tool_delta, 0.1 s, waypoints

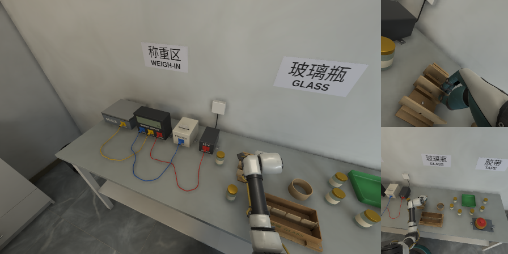R 317 651 460, 4 100 7, 35 -8 93, 0, tips 15 39 124, 24 52 126, 6 53 125, -10 41 59, -20 38 54. Base. Camera 705, 0 65 76, 100 0 0

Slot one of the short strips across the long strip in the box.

R500504459500500500500t501515495i498493497m500497498r500499500l500502499 B501500500
